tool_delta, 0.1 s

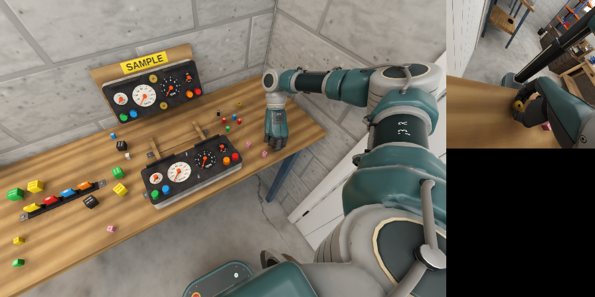R 190 581 426, 0 100 0, 7 0 -100, 19, tips 15 30 125, 24 63 126, 7 64 126, -10 41 65, -21 40 59. Base. Camera 598, 0 82 57, 100 0 0

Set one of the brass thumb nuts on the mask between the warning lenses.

R500500499500500500484t501511497i499495499m499495498r500500498l500500498 B500500500
